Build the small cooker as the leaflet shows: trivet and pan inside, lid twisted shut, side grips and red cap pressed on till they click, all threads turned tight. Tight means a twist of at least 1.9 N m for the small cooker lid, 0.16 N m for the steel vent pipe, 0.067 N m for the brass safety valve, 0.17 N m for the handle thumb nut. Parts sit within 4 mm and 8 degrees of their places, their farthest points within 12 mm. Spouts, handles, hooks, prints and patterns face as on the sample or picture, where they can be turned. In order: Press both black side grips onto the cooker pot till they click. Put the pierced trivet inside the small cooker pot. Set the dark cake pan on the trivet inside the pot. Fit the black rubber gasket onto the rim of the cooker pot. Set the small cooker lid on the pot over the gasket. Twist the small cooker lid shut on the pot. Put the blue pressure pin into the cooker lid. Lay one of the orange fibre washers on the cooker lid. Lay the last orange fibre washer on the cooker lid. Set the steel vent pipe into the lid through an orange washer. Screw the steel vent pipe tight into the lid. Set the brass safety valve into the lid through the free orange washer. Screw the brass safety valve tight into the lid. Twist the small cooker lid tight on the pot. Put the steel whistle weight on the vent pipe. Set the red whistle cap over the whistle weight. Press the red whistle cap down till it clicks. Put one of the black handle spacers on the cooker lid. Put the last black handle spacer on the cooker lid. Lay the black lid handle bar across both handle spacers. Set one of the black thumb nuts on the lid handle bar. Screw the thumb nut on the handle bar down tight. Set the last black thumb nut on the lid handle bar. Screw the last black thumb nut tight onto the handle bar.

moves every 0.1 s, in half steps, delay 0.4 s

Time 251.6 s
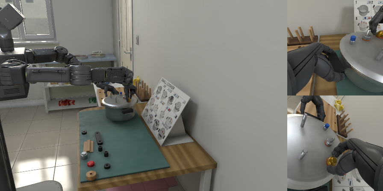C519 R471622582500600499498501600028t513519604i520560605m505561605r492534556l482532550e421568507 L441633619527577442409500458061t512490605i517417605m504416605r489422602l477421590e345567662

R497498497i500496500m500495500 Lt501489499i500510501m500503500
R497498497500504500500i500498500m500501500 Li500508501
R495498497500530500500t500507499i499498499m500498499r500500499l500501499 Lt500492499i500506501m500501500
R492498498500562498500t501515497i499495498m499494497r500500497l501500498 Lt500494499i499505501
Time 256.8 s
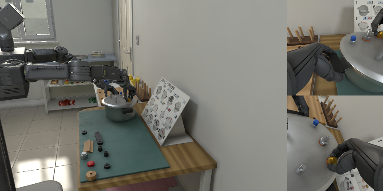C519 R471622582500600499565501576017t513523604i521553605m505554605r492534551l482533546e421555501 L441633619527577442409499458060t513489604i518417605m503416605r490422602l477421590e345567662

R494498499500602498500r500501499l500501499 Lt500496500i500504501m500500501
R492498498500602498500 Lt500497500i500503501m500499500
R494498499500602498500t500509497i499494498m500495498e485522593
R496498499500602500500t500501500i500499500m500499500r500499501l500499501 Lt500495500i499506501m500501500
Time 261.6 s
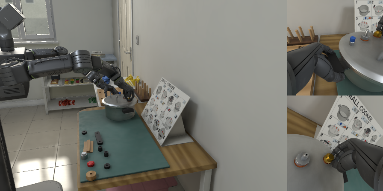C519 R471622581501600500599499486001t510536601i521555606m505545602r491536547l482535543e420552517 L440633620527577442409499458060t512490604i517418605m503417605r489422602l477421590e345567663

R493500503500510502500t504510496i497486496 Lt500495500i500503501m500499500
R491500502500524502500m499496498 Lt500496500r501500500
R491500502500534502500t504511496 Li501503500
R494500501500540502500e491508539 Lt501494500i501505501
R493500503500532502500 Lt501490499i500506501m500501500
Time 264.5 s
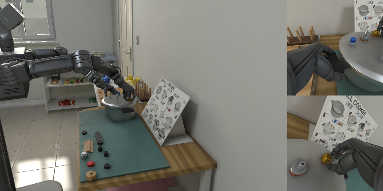C519 R472622581502600500594498467034t512515604i521563606m505562605r492534552l482533548e419553522 L440633620527577441409499458060t512490604i517418605m503417605r489422602l477421590e345567663

Rl500500501 Lt500497500
Lt500492500i500507501m500501500
Lt501487499i500510501m500503500r500502500
Rl501500501 Lt501484498i500511501m500504500
Lm500503500
Lt501486498i500508501m500502500r501501500
Lt500490499i500506501m500501500r501500500
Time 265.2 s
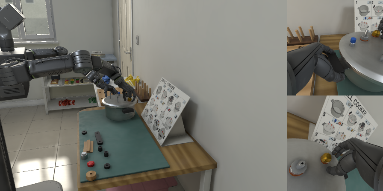C519 R472622580502600500594498466035t512515605i520563606m505563605r492533555l482533550e419553522 L440633620527577442409499458059t512489605i517418605m503417605r489422602l477421590e345567663

Lt500493499i500505501m500500501
Lt500495500i500504501
R499498498501500502500 Lt500496500i500503501m500499500
R501500496 Lt500496500
Lt500493499i500507501m500501499
Lt501488499i500509501m500502500r501501500
R499498498 Lt501483498i500511501m500503500r501502500
Lt501485498i500508501
Lt501488499i500507501m500501500
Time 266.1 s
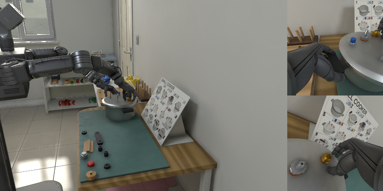C519 R472622580501600500594499466035t512515605i520563606m505563605r492533556l482533550e419553522 L440633620527577442409499458060t512490604i517418605m503417605r489422602l477421590e345567663

R496496501500492500500t500497500i500502500m500503500 Lt500493499i500505501r501500500
R489492510500462502500 Lt500495500i500504501m500499500
R484490517500428502500t500501500i500499500m500499500 Lt500496500i500503501
R487492513500404502500m500498500e509488436 Lt500496500
R492498506500394502500t500504500i500496500m500497500e508494430 Li500504501
R496504501501392502500t500506500i500499500m500495500e508506432 Lt501491499i500507501m500501500r500501500
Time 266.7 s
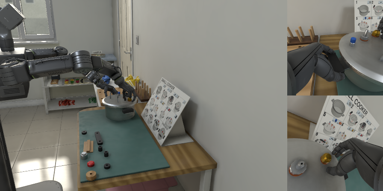C519 R472622581500600500596500472039t512513605i520565606m505565605r492533556l482533550e419553521 L440633620527577441409499458060t512490605i518417605m503417605r489422602l477421590e345567663

R496506501502400500500i500499500m500495500 Lt501486498i500510501m500503500r500502500
R496504499502430499500t500505500m500495500 Lt501484498i500511501
Rt500505500i500499500m501500500 Lt501485498i500509501
Rt500505500m501501500 Lt501489499i500506501m500501500r501500500
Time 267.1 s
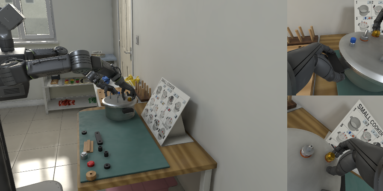C519 R471622583499600499593502536032t512518605i520567606m505561605r492533556l482533550e421551510 L440633620527577442409499458060t512490605i518418605m503417605r489422602l477421590e345567663

Rt500504500i501500500 Lt501492499i500505501
Rt500504500 Lt501494500i500504501m500499500
Rt500505500 Lt501496500i500503501
Rt500505500i500500499 Lt500497500m500499500
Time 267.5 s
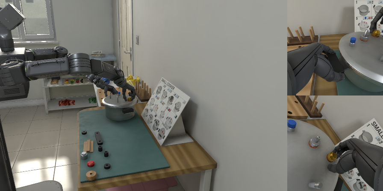C519 R471622583500600499583500556028t513524605i519568606m505561606r492533556l482533550e421553504 L440633620527577442409499458059t512490604i517418605m503417605r489422602l477421590e345567663

Rt500505500
R494498501500520502500t500505500 Lt501493499i500506501m500501500
R494498501500544502500t500505500 Lt501487499i500509501m500502500r501501500
R494498501500562500500t500505499 Lt501485498i500510501m500503500r501502500
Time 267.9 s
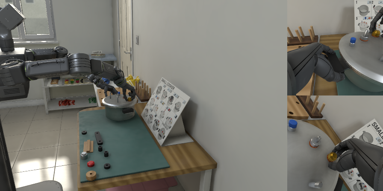C519 R471622583500600500582500557023t513530605i520569605m505562606r492533556l482533550e421553504 L440633620527577442409499458061t512491605i517417605m503416605r489422602l477421590e345567663

R494500501500570500500t500504498i499497500m500497499e496496551 Lt501487499i500508501
R496500499500572498500t501510496i499494500m500492498r500500498l500500498 Lt501490499i500506501m500501500r501501500
R496498499500574500500t503516492i499491499m499489496 Lt501493500i500505501
R496498499500574500500t503516493i499491499r500500497l500500498e491504564 Lt501495500i500504501m500500501r501500500
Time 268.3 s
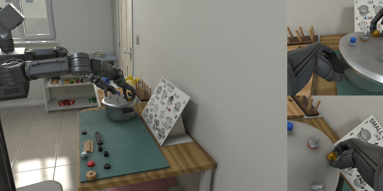C519 R470622583499600499591501540019t512534605i520569605m505562606r492533556l482533550e421552507 L440633620527577442409499458060t512490604i518418605m503417605r489422602l477421590e345567663

R496498499500574500500t503516493i499490499m500496499l500500498 Lt500496500i500503501m500499501
R498498500500574498500t503513494m500498500r500500498 Lt500496500m500499500
R499498498499574498500i500491499m500498500r500500498l501500498 Lt500493500i499507501m500501500r501501500
R499498498499574498500t503513495i499491499r500500498 Lt501487498i499510501m500503499r501502500
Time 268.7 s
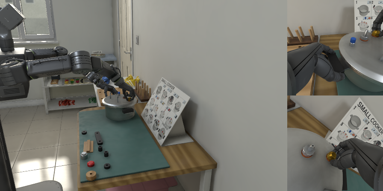C519 R470622583499600500600501501009t512538603i520567605m505553602r492533553l482533548e420552515 L440633620527577442409499458061t513490605i518417605m503417605r489422602l477421590e345567663

R500498498498572500500r500500498l500500498e473514580 Lt501480497i499513501m500505500r501503500
R498498500500554500500t502509496m500497499r500500498 Lt501481497
R498496500i500498499m500496499r500501498l500500498 Lt501485498i500508501m500502500r501501500
Rt498487506i501502501m501503503r500501504l500500503 Lt500489499i500506501m500500501r501500500
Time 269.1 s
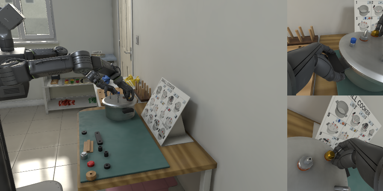C519 R470622583499600500592501460000t513545600i519559604m505551603r492533551l483533546e418554526 L440633620527577442409499458060t513490605i517418605m503417605r489422602l477421590e345567663

Rt498487506i501499501m501500503r500500507l500499506 Lt500492499i500505501
Rm500498502 Lt499494499i500504501m500499500
Ri500496500m500495500 Lt499496500i500503501
Ri500496500m500494500
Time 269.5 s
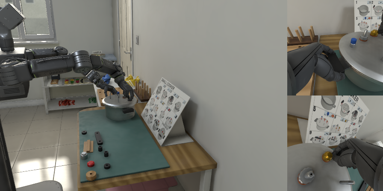C519 R470622583499600500580501440000t514548600i519558604m505551603r492534550l482533545e416555533 L440633620527577441409499458059t513490605i517418605m503417605r489422602l477421590e345567663

Rt500493500i500494500m500501500 Lt500493500i500506501
Rt500486500i500500501m500508500 Lt500489499i500508501m500502500
Rt500482500i500507500m500514500 Lt500483497i500511501m500503500r501501500
Rt500484500i500511499m500513500 Lt501481497i500511501m500504500r501502500
